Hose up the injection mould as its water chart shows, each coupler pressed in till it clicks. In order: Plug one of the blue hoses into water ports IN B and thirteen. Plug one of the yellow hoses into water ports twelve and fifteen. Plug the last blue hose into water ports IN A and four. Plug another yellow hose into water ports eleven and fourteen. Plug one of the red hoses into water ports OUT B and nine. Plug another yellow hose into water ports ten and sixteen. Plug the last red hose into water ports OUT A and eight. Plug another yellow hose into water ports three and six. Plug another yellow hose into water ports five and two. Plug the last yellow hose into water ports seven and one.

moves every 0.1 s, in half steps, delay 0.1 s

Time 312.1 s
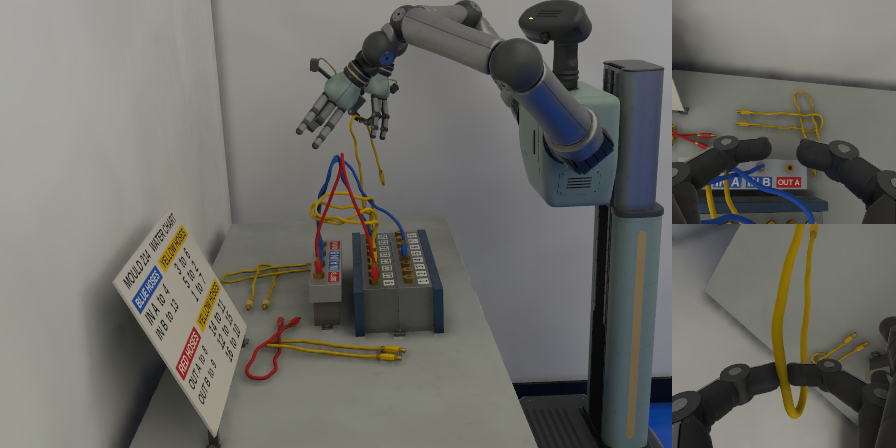C517 R509600800455589501567535435001t500489628i523578645m500508629r477578645e590537853 L476582695430570511506490599017t500518629i523398629m500484631r477399631e580547637

R578530451e506496498
R576530451e502494494
R568536455498500496500e496494490
R553544468 L502498500
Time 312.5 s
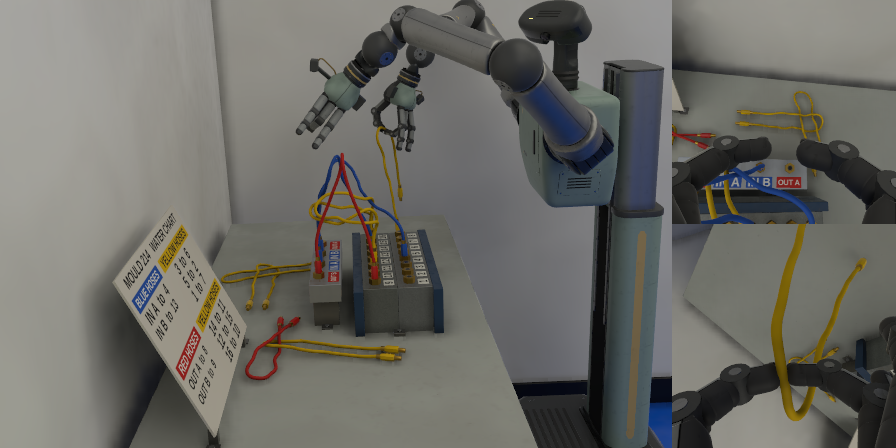C517 R525607789455590501567534435001t500489628i523578645m500508629r477578645e592535853 L476582695430570511506490599017t500518629i523398629m500484631r477399631e580547638

R531552483500500494500
R504556500500498492500
R478556513500498490500
R461554526500500490500
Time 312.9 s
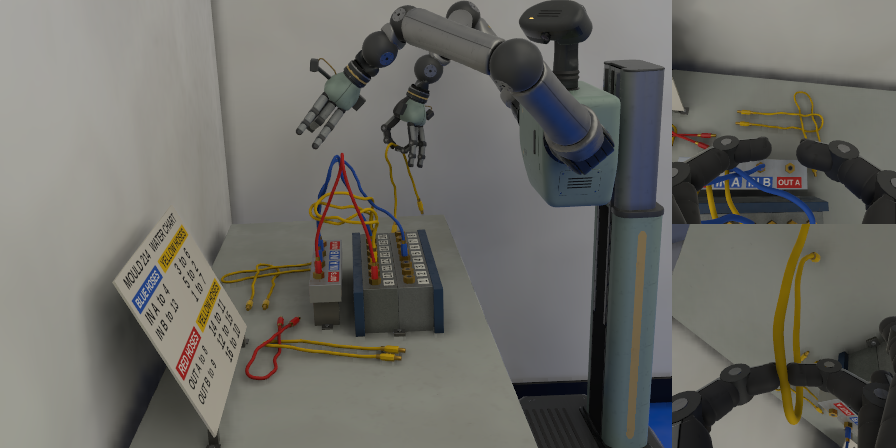C517 R529619786460592501569531435001t500489628i523578645m500508629r477578645e588537852 L476582695430570511506490599017t500518629i523398629m500484631r477399631e580547638

R451550532500500488500
R447548532499500486500e468528501
R443546530500500488500e462532496
R439546524500500488500e454538492
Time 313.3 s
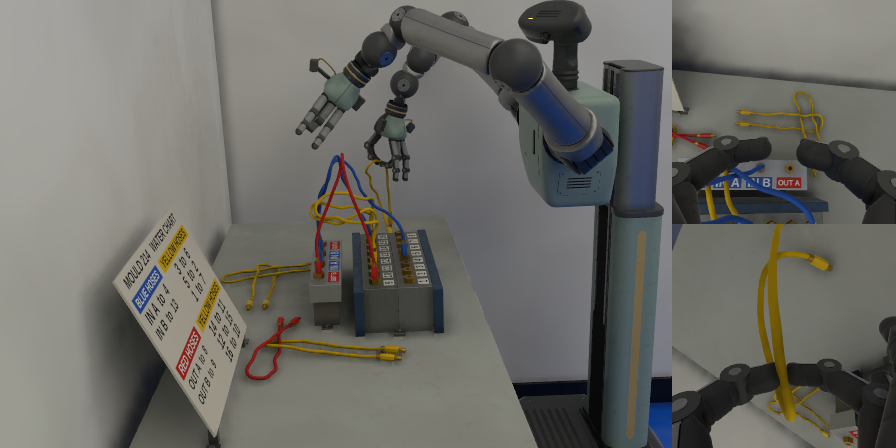C517 R518630793469595501572524435001t500489628i523578645m500508629r477578645e580544853 L476582695430570511506490599017t500518629i523398629m500484631r477399631e580547638

R437550521500500488500
R437554515500500490500
R436556511500500490500
R436554511500500490500
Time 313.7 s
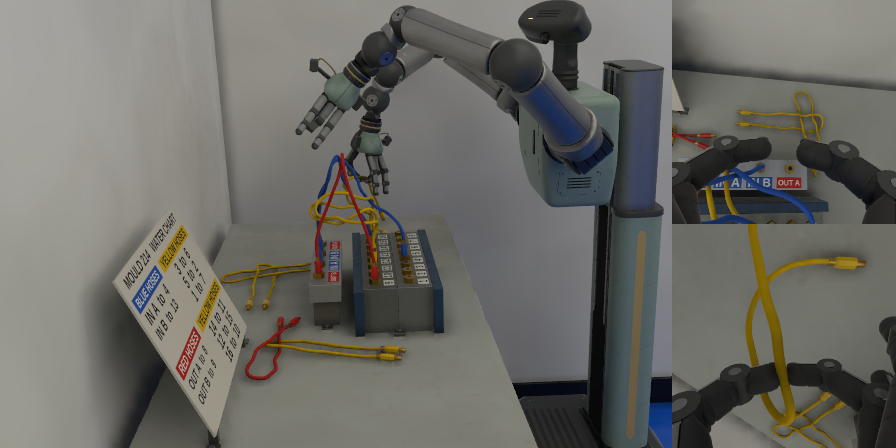C517 R504641796478598500574517435001t500489628i523578645m500508629r477578645e570552849 L476582695430570511506490599017t500518629i523398629m500484631r477399631e580547637

R438556508500500490500
R444556504500500492500
R448558504502500492500
R454556502500500492500
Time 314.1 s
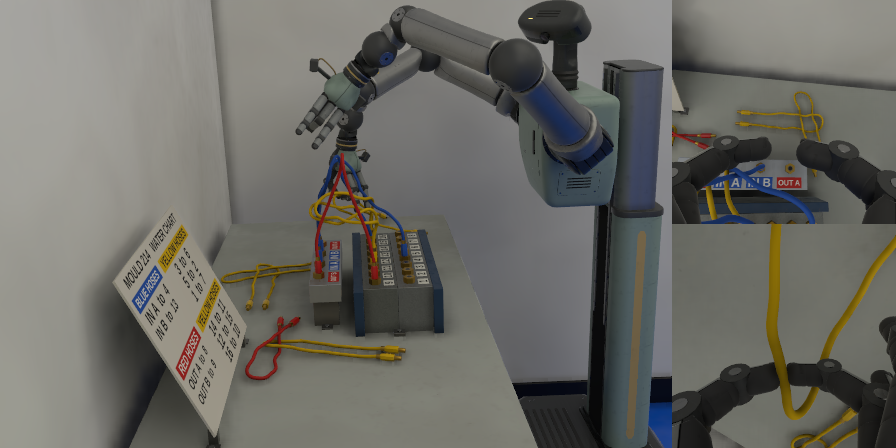C517 R490654798486599500575511435001t500489628i523578645m500508629r477578645e560560841 L476582695430570511506490599017t500518629i523398629m500484631r477399631e580547637

R458558500500500492500
R460558500500500492500e458566454
R460558498500500490500
R460562500500500490500
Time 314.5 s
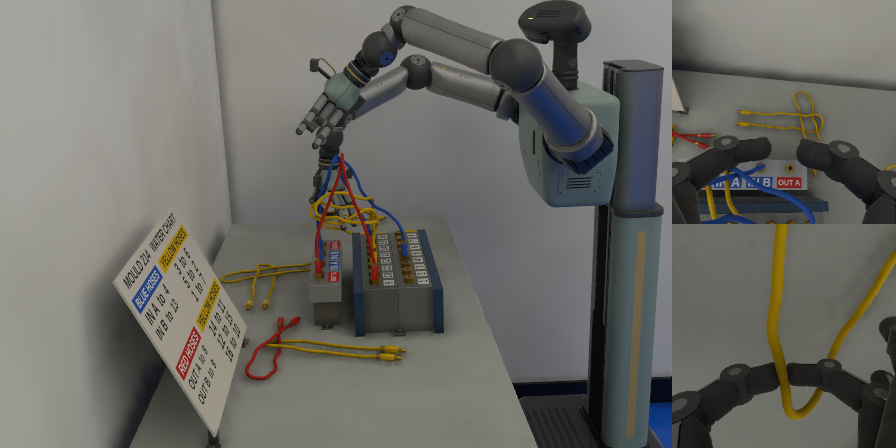C517 R480667797493600500575505435001t500489628i523578645m500508629r477578645e551571830 L476582695430570511506490599017t500518629i523398629m500484631r477399631e580547637

R462556500500500492500
R470548499500500494500
R480532499500500496500e484558439
R490518498e489542464
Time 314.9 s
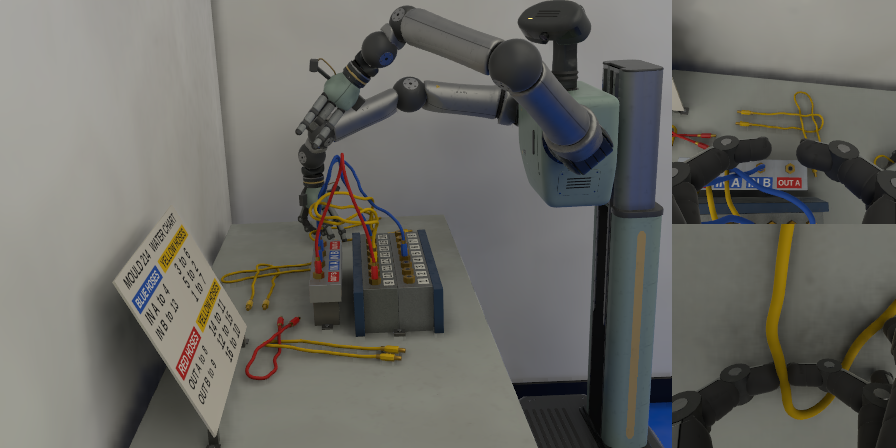C517 R473678797501600499576499435001t500489628i523582643m500508629r477578645e545584815 L476582695430570511506490599017t500518629i523398629m500484631r477399631e580547637

hold
hold
Ri500495503
hold
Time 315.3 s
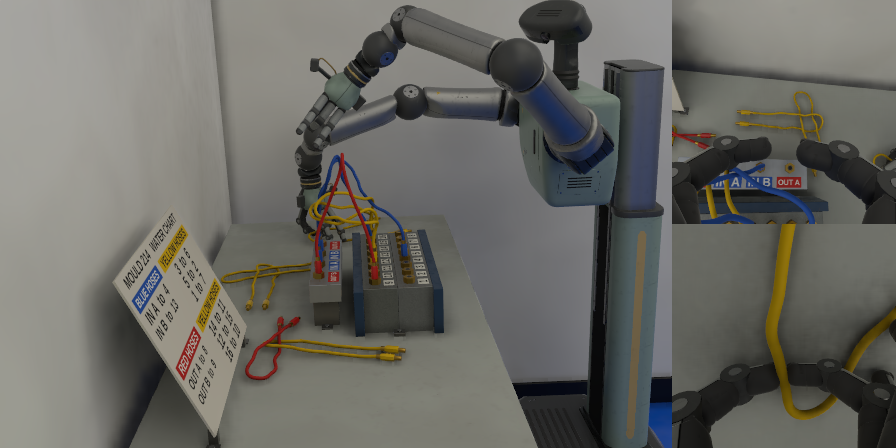C517 R472679797503600498576497435001t500489628i523583642m500508629r477578645e544589810 L476582695430570511506490599017t500518629i523398629m500484631r477399631e580547637

R500510498504502506500t500516489i500496502m500474481r500501500
Rt500509494i500504498m500484490r500508496
Rt500498499i500512493m500500498r500511494
Rt500493501i500517488m500508501r500519488
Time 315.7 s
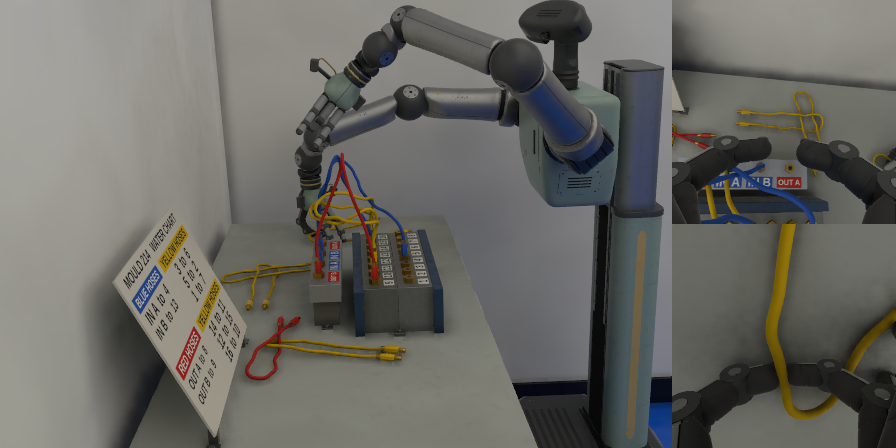C517 R472679797502600499576498435002t500488628i523586641m500508630r477584643e544589810 L476582695430570511506490599017t500518629i523398629m500484631r477399631e580547637

Rt500493501i500514489m500509501r500516489
Rt500494501m500509502r500512490
Rt500497501i500504497m500503501
Rt500499500i500501500r500503497
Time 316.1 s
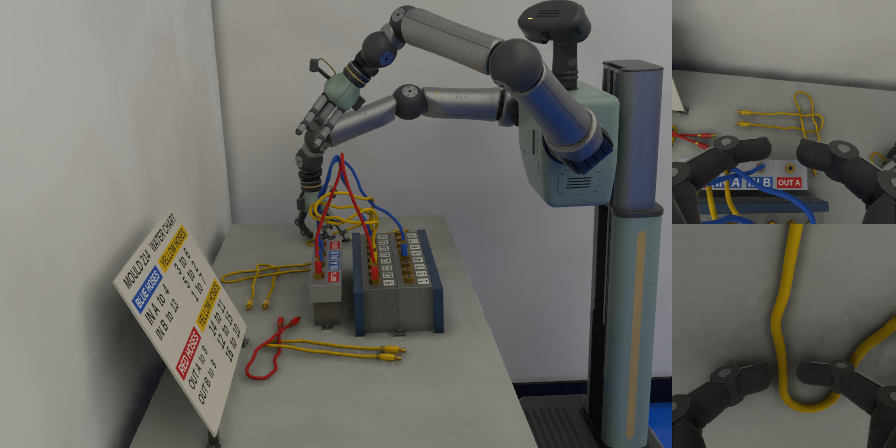C517 R472680797501600500576500435017t500482629i523601629m500517631r477601630e544589811 L476582695430570511506490599017t500518629i523398629m500484631r477399631e580547637

Ri500501500r500501499
hold
R504486502
R504460502
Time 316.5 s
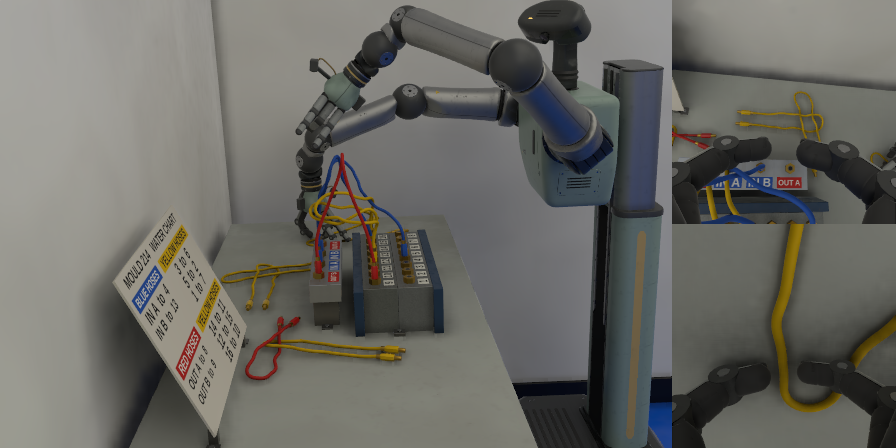C517 R472680797500600500576500435018t500481629i523603629m500517631r477603629e544589811 L476582695430570511506490599017t500518629i523398629m500484631r477399631e580547637

R506436502500498500500
R508426504500492500500
R514432505500484500500
R524452507500468500500
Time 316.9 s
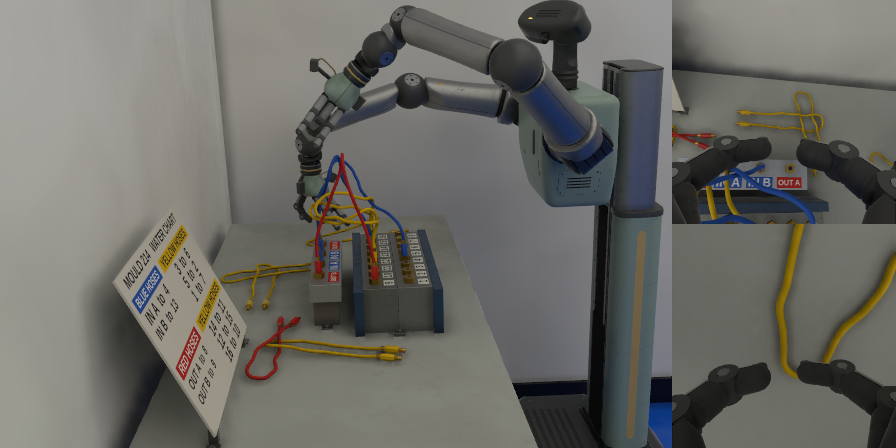C517 R472667797500600500578500438018t500481629i523603629m500517631r477603629e545581812 L476582695430570511506490599017t500518629i523398629m500484631r477399631e580547637

R532472509500456500500
R534484511500450498500
R534490509500448498500
R534494509500450500500
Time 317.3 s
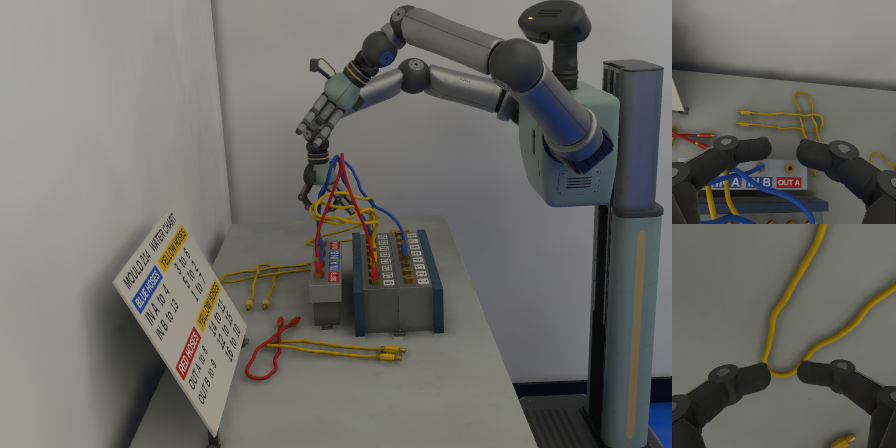C517 R478661799500600500594500467018t500481629i523603629m500517631r477603629e548572820 L476582695430570511506490599017t500518629i523398629m500484631r477399631e580547637

R534494509498450500500
R534492509498448498500e513488530
R534492509500448498500e513490526
R534492509500448500500
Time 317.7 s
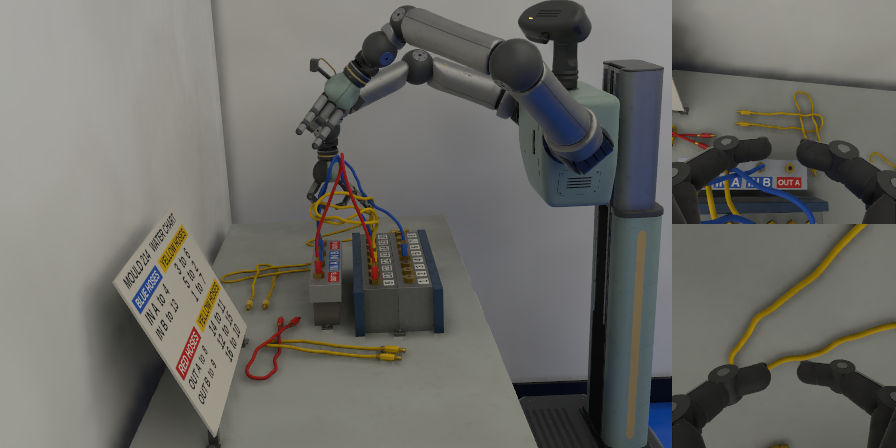C517 R485660800500600500600500505018t500481629i523603629m500517631r477603629e552567828 L476582695430570511506490599017t500518629i523398629m500484631r477399631e580547637

R534492509500450500500
R534492509500450500500e511494526
R534492509500450500500e511498526
R532492509500450498500
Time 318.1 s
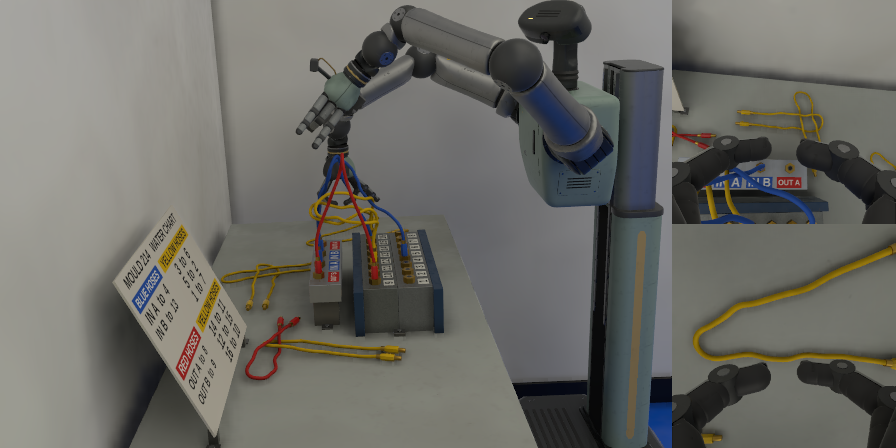C517 R492659802500600500590500543018t500481629i523603629m500517631r477603629e555564835 L476582695430570511506490599017t500518629i523398629m500484631r477399631e580547637

R532492509500448498500
R534492509500448500500e513496526
R534492509500450500500e513502530
R534494509500450498500
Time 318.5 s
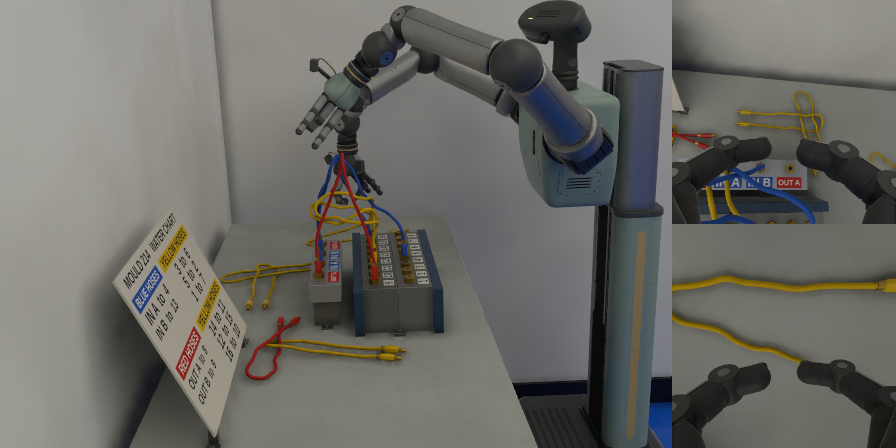C517 R499657804500600500567500574018t500481629i523603629m500517631r477603629e559561841 L476582695430570511506490599017t500518629i523398629m500484631r477399631e580547637

R534492509500450498500
R534492509500448500500
R534492507500450500500e515498521
R532492509500450500500e513504524
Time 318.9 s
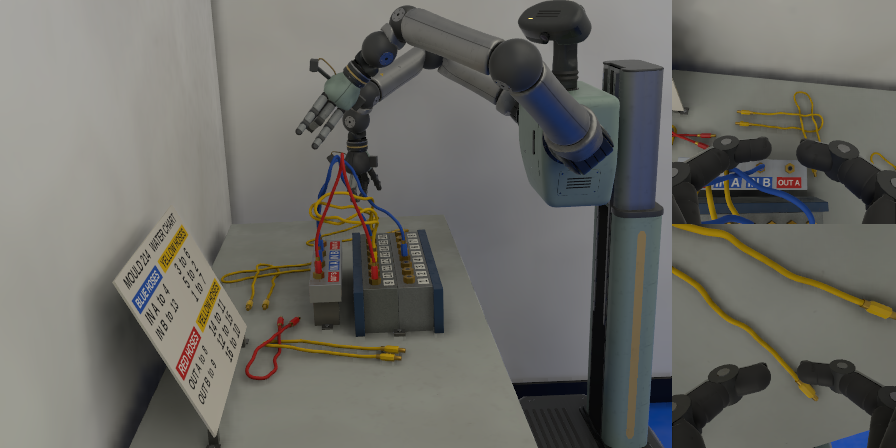C517 R506656806500600500534500594018t500481629i523603629m500517631r477603629e563559846 L476582695430570511506490599017t500518629i523398629m500484631r477399631e580547637

R528494509500454500500
R524494507500464498500
R518496503500476498500
hold
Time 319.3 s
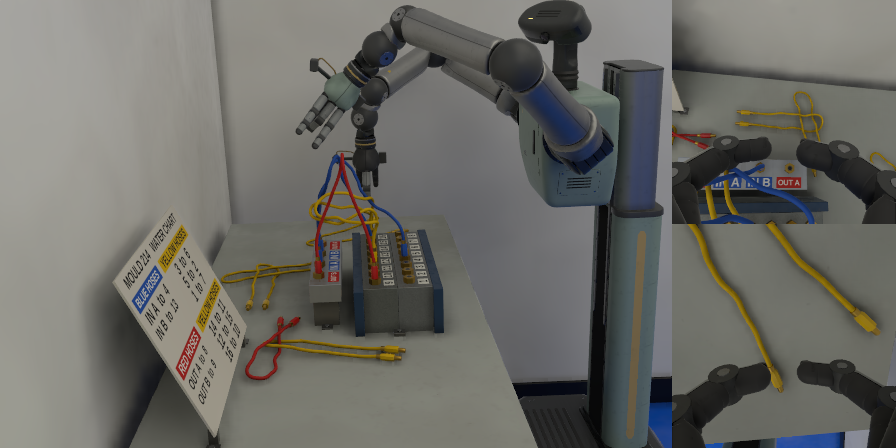C517 R511655808500600500504500600018t500481629i523603629m500517631r477603629e567558851 L476582695430570511506490599017t500518629i523398629m500484631r477399631e580547637

R504498500500498500500
hold
hold
R500484504500486504500 L521498519502496500500
R498470506502472506500 L542498538506490500500
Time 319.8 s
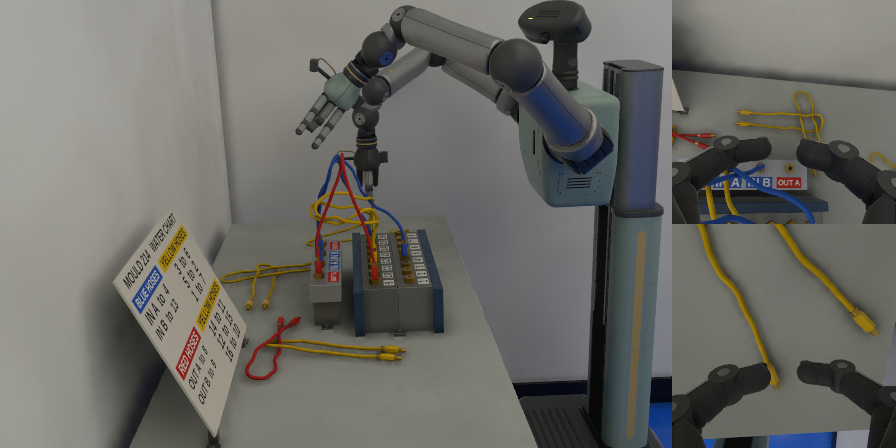C517 R512655808500600500500500600018t500481629i523603629m500517631r477603629e567558851 L476582695430570511505489599017t500518629i523398629m500484631r477399631e580547637

R496456510504460508500 L562496558508486498500
R496448512506452510500 L575496569510484498500e513458533
R494442512508448510500 L579498575510482498500e520448545
R494442512510446510500 L583496579512480498500e522444555
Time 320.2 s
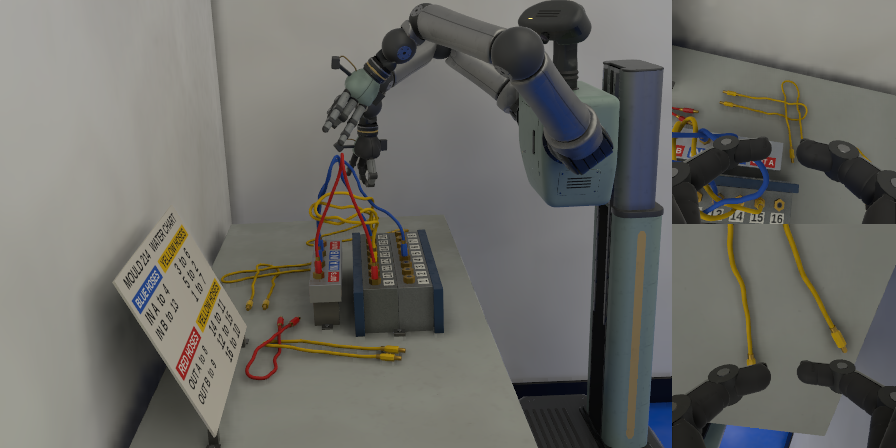C517 R510645810493600502469495595018t500481629i523603629m500517631r477603629e571553852 L489582708429570508494483598017t500518629i523398629m500484631r477399631e582542641

R492444512510448510500 L583498581512480498500e518448561
R494450510508454508500 L581498577512480498500e515454563
R496464508508466506500 L575500571510482498500e525452565
R498474504506476504500 L566498561510484498500e526458561
